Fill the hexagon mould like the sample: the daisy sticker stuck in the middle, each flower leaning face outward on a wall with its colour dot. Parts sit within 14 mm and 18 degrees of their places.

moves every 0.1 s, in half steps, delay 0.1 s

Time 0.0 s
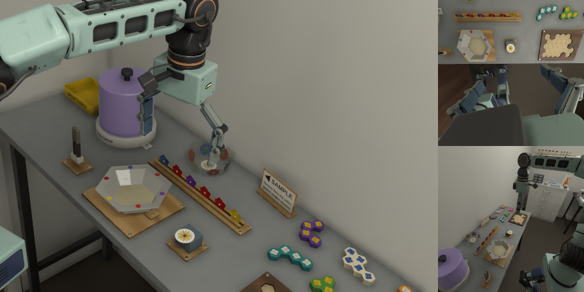C536 R496656460500600499586500450138e430591404

hold
B500502499
B502508498
B504516496
B505523495
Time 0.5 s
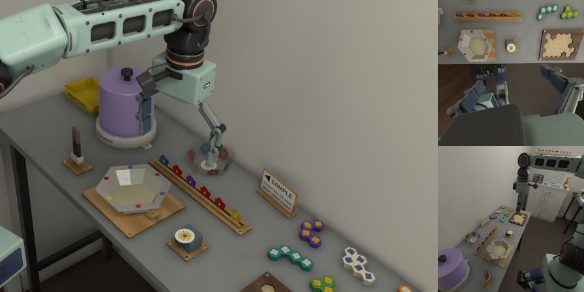C536 R495657461500600500586500449138e429591404

B505528493
B506531493
B507531492
B507529493
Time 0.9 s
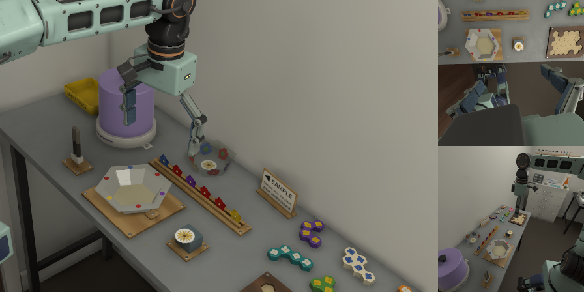C536 R486656468500600499585500448138e420591412

B505526494
B504520495
B503513496
hold
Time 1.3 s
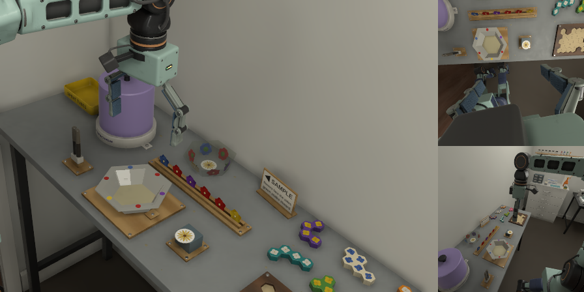C536 R479656473500600499584500446138e411590419

hold
hold
hold
hold
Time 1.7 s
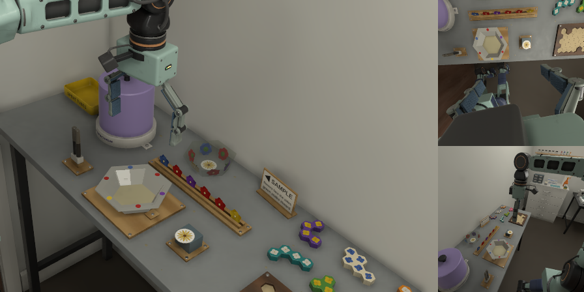C536 R479656473500600499584500446138e410590420

R501502498500504500460
R503504497500510500460
R509512495501524498460
R515518491504538495460
R518524484513554490460
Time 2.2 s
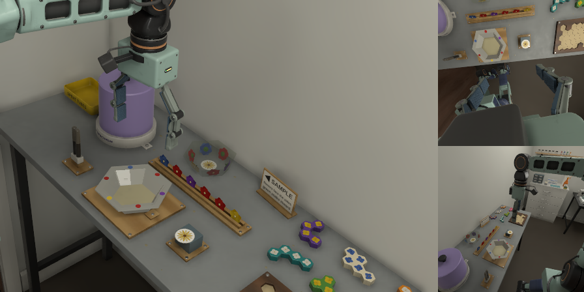C536 R480658473500600500579500438115e409590421

R519530480522564485460
R520532478531568483460
R520534478538568482468
R519534476542566483500e432508455
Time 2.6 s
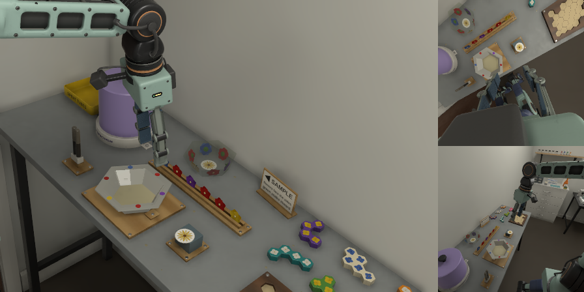C536 R484664469512599512544506410057e399588418

R518534477548566486500e438516451
R521534476552564490500e445522450
R521534476553560493500e456528450
R520536478556556496500e466538442
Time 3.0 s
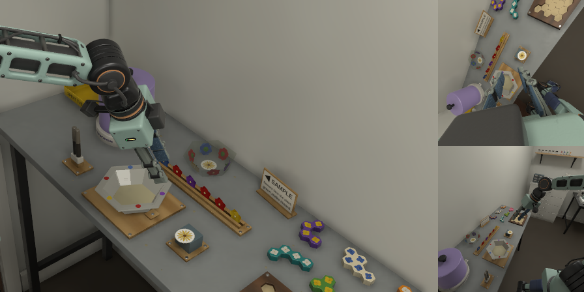C536 R488672464534588534498536407040e385590409

R518536479557552499500e474548434
R518532479556544502500
R514528482549534502500
R512522488539524501500
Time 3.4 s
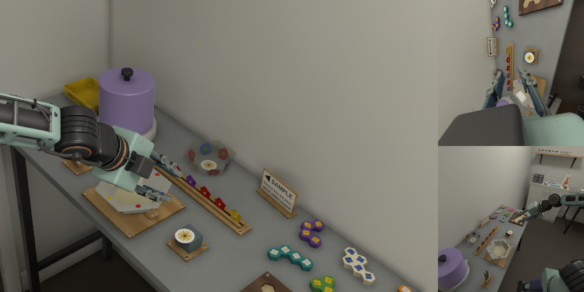C536 R492679460551570551467570437040e380600395

R508514492526516500500
R503508497513510499500
R501504498506504501500
hold
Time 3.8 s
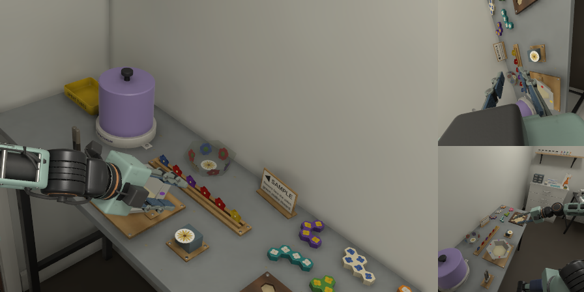C536 R494683458558558557459582459040e378610385

R503500499500500500500
hold
hold
hold
R500508500e498508499
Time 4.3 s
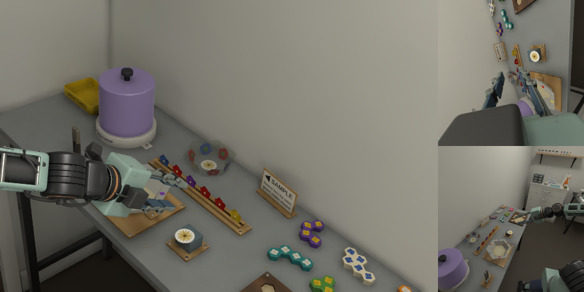C536 R494683458558557557459582460040e378611385

R500520500e498522499
R499534502e498536499
R499546502e501544498
R500554500e503548497
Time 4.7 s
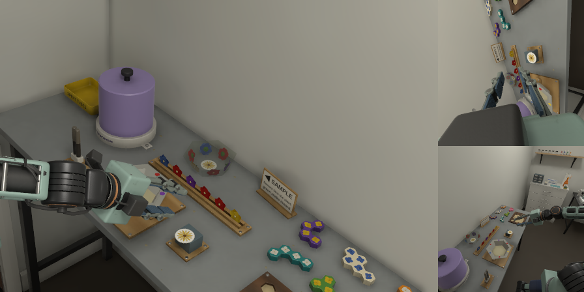C536 R494690458558557557459582460040e379618384

R501552498e503548497
R500544500e500542500
R500542500e500540500
R500542500e500540500
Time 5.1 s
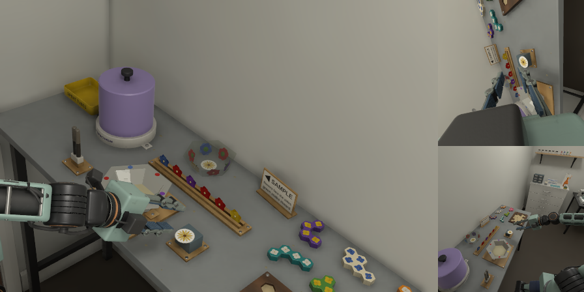C536 R494701458558557557459582460040e379628384

R501540498e500540500
R498538499e497538501
R500538500e497538501
R500536500e497538501
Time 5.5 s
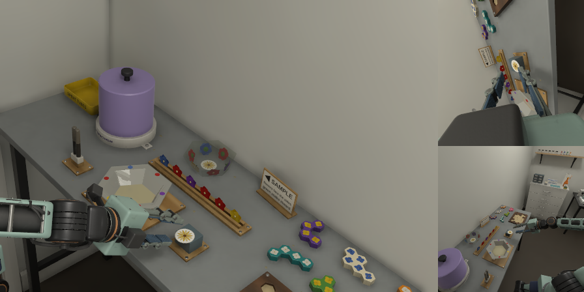C536 R494709458558557557459582460040e379634384

R500528500e496536505
R500516500e494522504
Re499508502
R500500500
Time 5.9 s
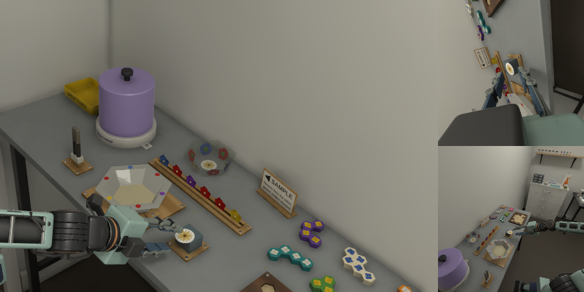C536 R494714458559557557459582460040e378642385

hold
hold
R506506507500500500488
R512512514
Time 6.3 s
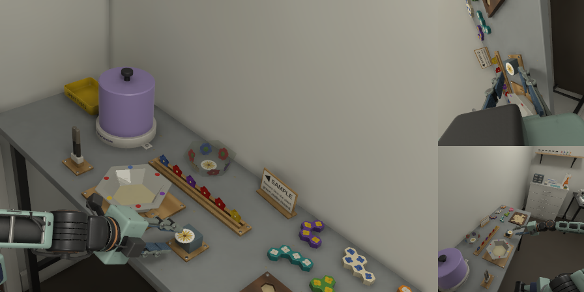C536 R494714458558557557459582460040e379641385

R517518521
R517520521
R514516517
R510512511
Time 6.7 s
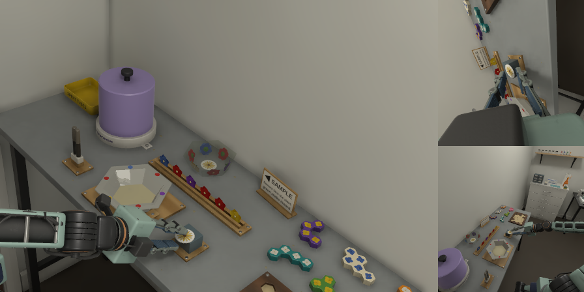C536 R497717462558557557459582460028e385641385

R508506508
R505504504500500500472
hold
R500500500
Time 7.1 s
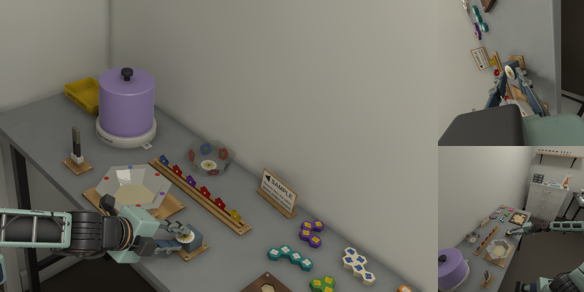C536 R499719464558557557459582460024e388641386

hold
hold
hold
hold
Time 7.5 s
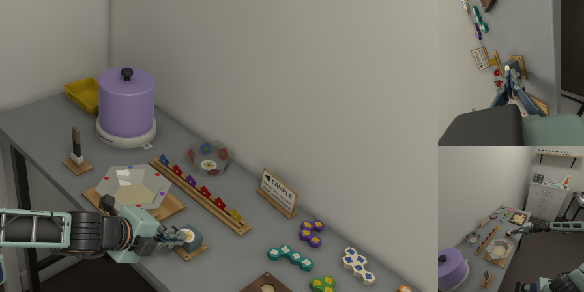C536 R499719464558557557459582460000e388641386

hold
R502498501
R502494501
R503486503
R503476503
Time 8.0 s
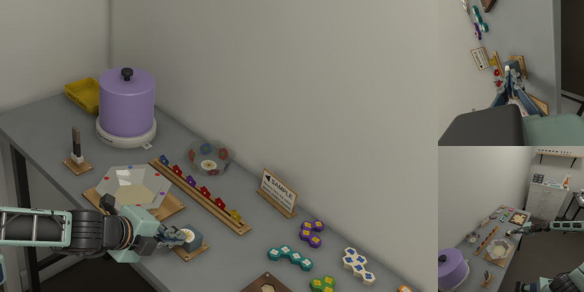C536 R499717464558557557459582459000e388640386

R501476503
R505476504
R505476504
R502476505
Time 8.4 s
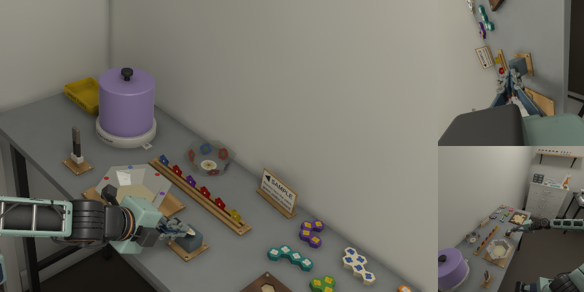C536 R500712465558558557459582460000e387638388

R502476505496500505500
R499476506492500509500
R488480523485500515500
R474486541481500520500
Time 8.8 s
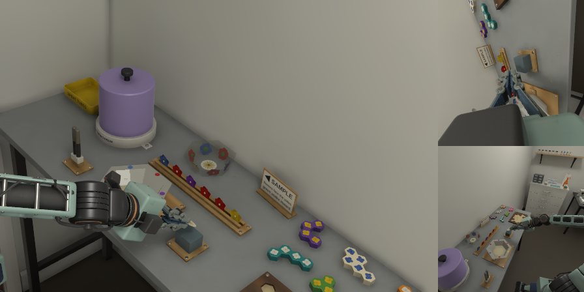C536 R499707467554565553454576455000e386629397

R460490561477500523500
R449494572477500523500
R445498577478500521500
R445500577480500522500
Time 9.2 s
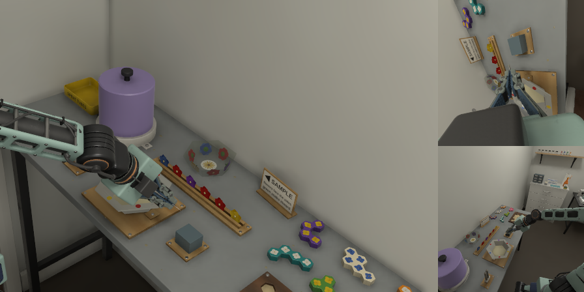C536 R489705481543581540442558443000e384613424

R446500575479498524500e501470594
R449502574482498523500e506480583
R449512572482500521500e507486579
R455522563484500517500
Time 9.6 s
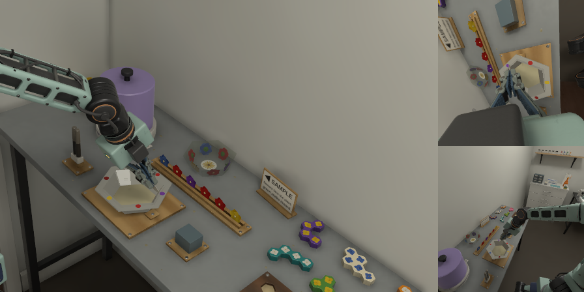C536 R479706495530591528435541436000e384609439

R468526545491498511500
R482526527495498507500
R491520511498500504500
R498512506
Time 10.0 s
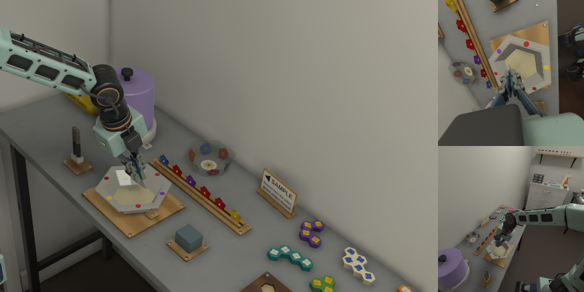C536 R473712504522595521432531433000e385607455

hold
R500502500
hold
hold
hold
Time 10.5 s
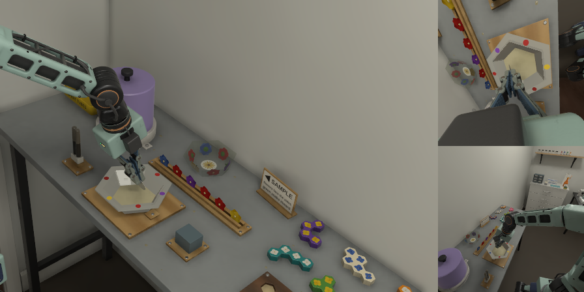C536 R473712504522595522432531434000e385607456

R500506496
R499512493497500501500
R499516493497500503500
R497518497492500508500
R493516495486500512500
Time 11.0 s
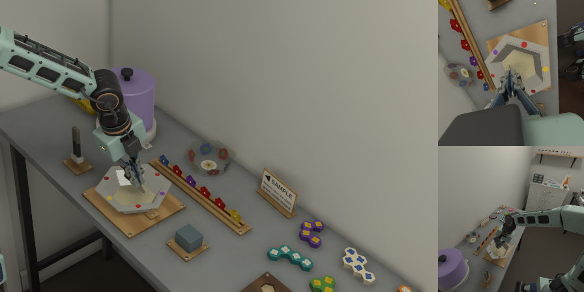C536 R472715503521596520432530433000e385607459

R493514495482500516500
R494516493481500520500
R495518496480500522500
R495520496481500520500
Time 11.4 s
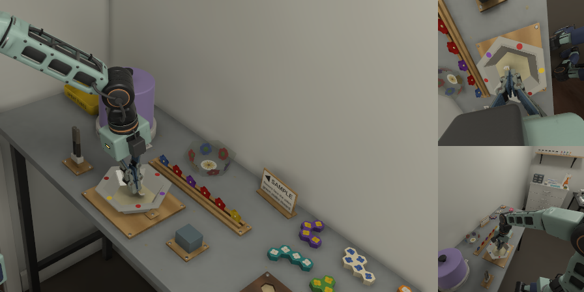C536 R471718502510599509429513431000e387610476

R498520499481500518500
R502518501485500515500
R502518501488500512500
R500514500493500506500
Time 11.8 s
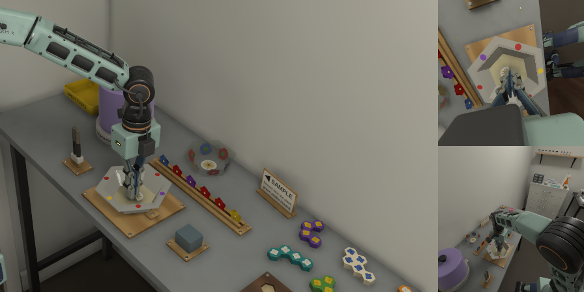C536 R471722502495600494429492430000e395618495

R500512500
R498510499500500500500
hold
hold
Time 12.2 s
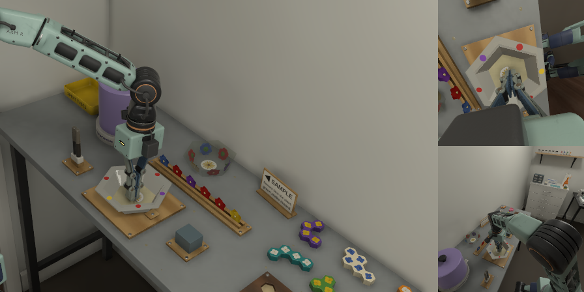C536 R471723502493599492429490430000e396619496

hold
R498506499502500501526
R498502499
R500500500500500500500
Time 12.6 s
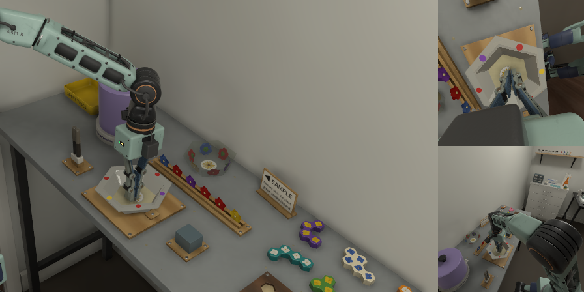C536 R471723502493599493429490430009e396619496

hold
R501500503
R503500503
R505502504
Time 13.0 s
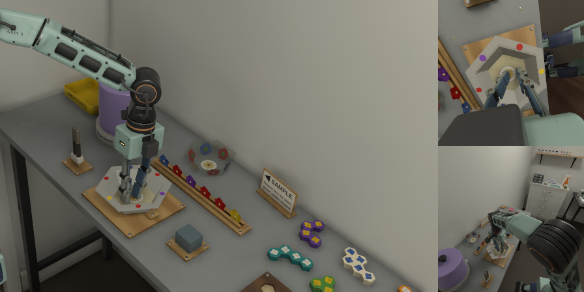C536 R471723502493599492429490430030e396619496

R505504504503500499500
R505504504507500494500
R503506503509500489500
R503508503509500489500
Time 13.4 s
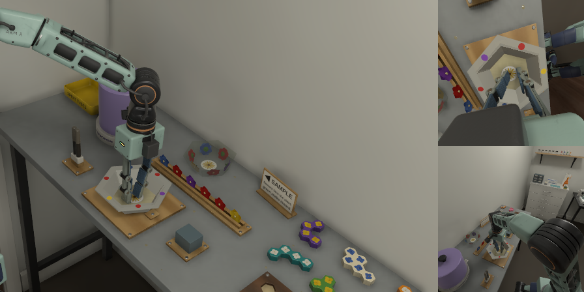C536 R472723502495600495429493430031e396618495

R503510503508500492500
hold
hold
hold
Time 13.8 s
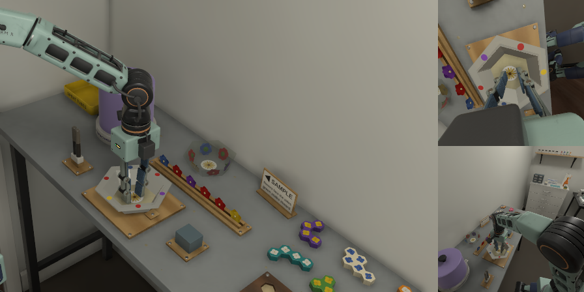C536 R471723502499600499429499430032e393616491

R505494504
R505474504
R502450501e483488479
R507438499501498498508e485488478
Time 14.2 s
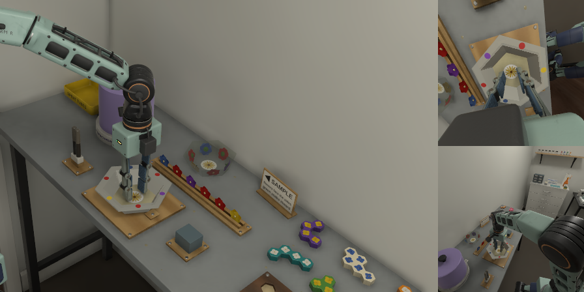C536 R472717503500600499429499430032e392615489

R531448494501484498500e511500496
R562466488500466500500
R592484483499440502500
R611496480500420500500
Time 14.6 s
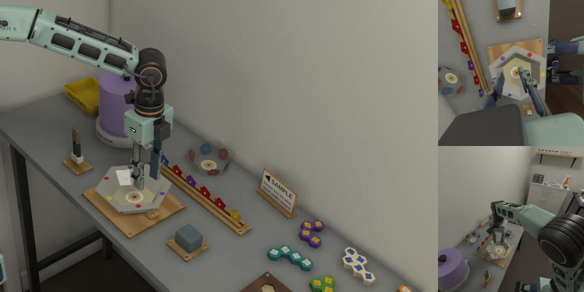C536 R481709501500600499443500418040e395615489

R621500478500412500500
R621500478500410500500
R621502478501408498500
R616504478501410498500
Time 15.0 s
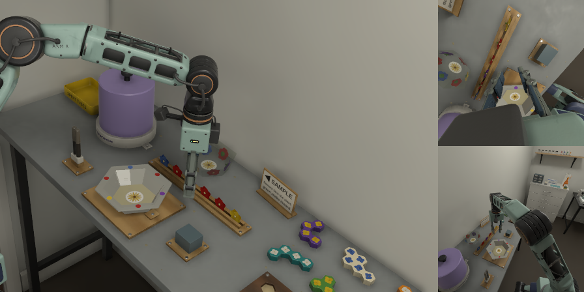C536 R510709496499600499514499401040e424629492

R611506480501416498500
R599512484501424498500
R571514487502444496500
R544514493502462496500
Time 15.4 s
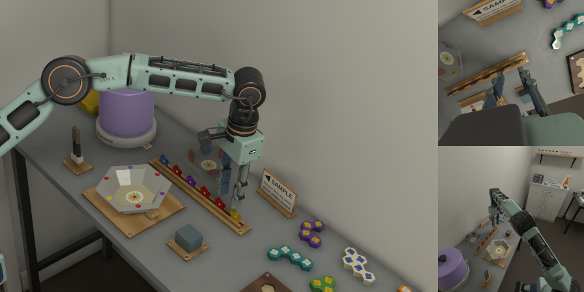C536 R529711492499600499560500420040e441641487

R522508499499480497500
R509506500499494497500
hold
hold
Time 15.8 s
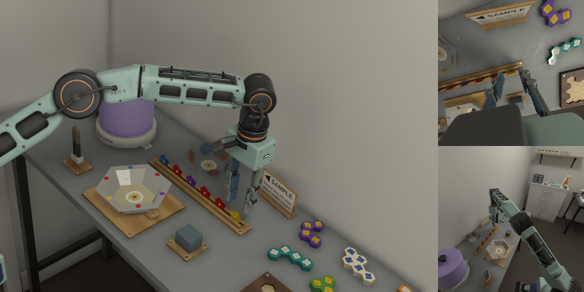C536 R534713492500600499570500429040e446646484

hold
hold
hold
R500512500
R502526501502500501500
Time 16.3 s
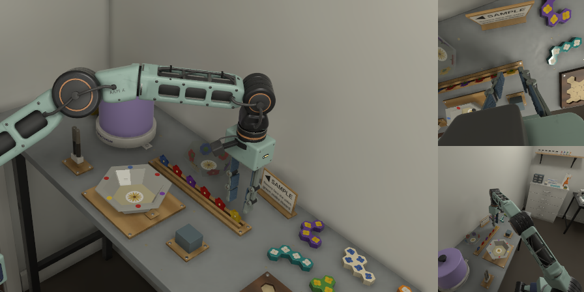C536 R534713492501600500570499428040e446646484

R502534501
R500536500
R499530502
R500520500500500500494
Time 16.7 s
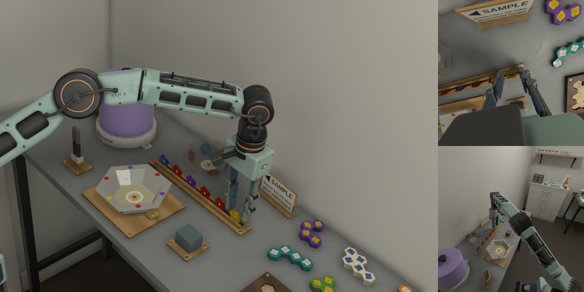C536 R534720492500600500570500429040e446647485

hold
hold
hold
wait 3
R500500500500500500497
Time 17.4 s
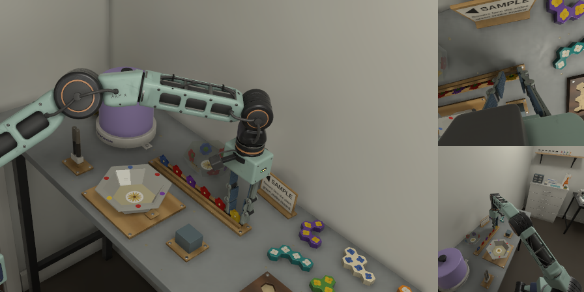C536 R534721492500600500570500429034e446647485

hold
hold
hold
hold
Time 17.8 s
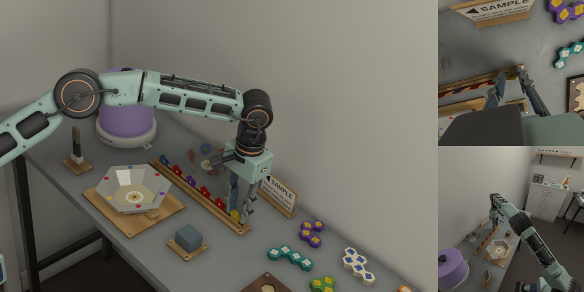C536 R534721492500600500570500429031e446647485

hold
R500486500
R500468500
R496450500e493492501
R484446502
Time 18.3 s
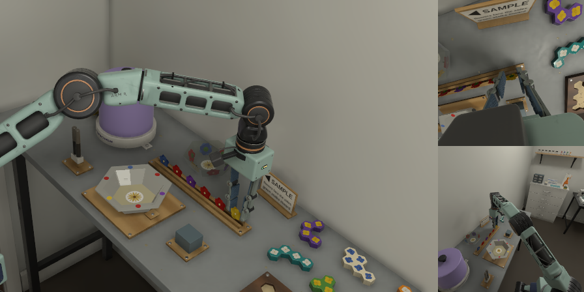C536 R534718492500600500570500429031e446646485

R452454505502500496500
R418470504504500495500
R393482506508500492500
R383494504508500491500
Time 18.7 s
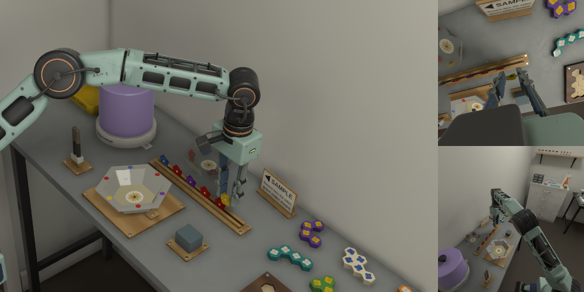C536 R521708493503600503570500428031e427628486

R374500504511500490500
R368502504513500490500
R368502504513500490500
R365504505511500490500
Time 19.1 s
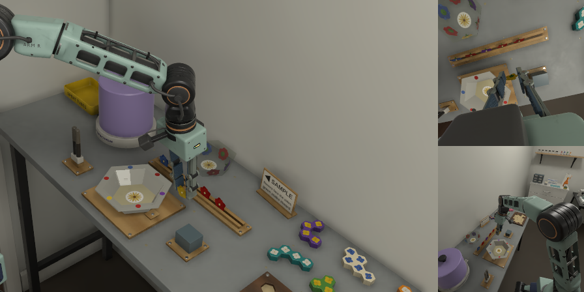C536 R498708494512599511570499429031e405614477

R377506503510500491500
R392508503509500493500
R420510503509500495500
R446510503505500498500
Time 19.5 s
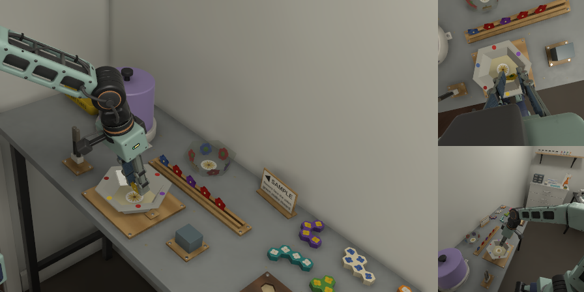C536 R469709495521596520570499429031e378607448

R473508501502500501500
R489504500
R498502499
hold
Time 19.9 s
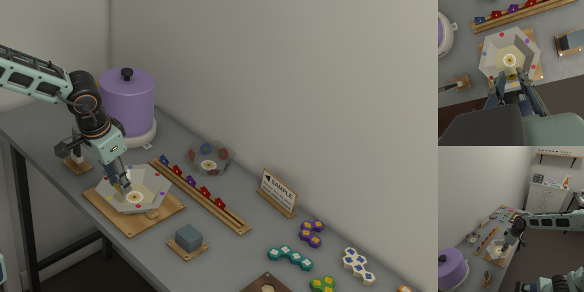C536 R464711495522595522570500429031e376608445

R500500500500500500500
hold
hold
hold
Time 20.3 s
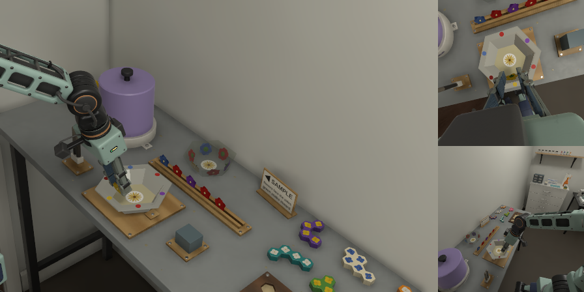C536 R463711495522595522570500429031e376608445

R501510498
R501520498
R501528498
R501532498
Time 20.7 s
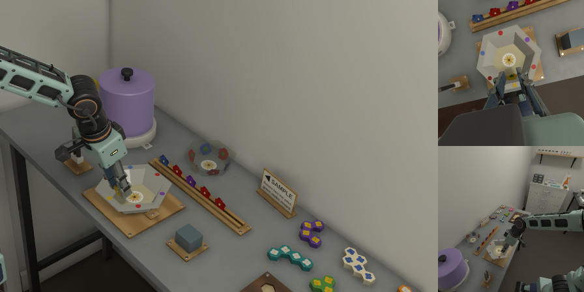C536 R464714495522595522570500429031e377607446

R500528500
R500520500
R500512500
R500506500500500500506
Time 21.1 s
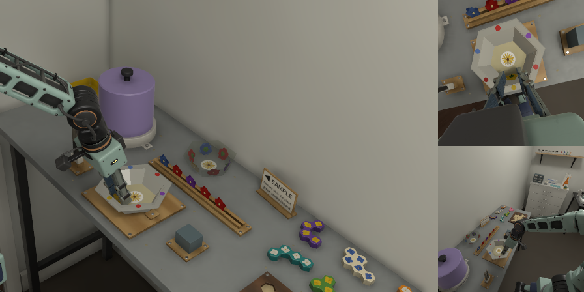C536 R464719495522595522570500429031e379607449

hold
hold
hold
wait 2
R502488501
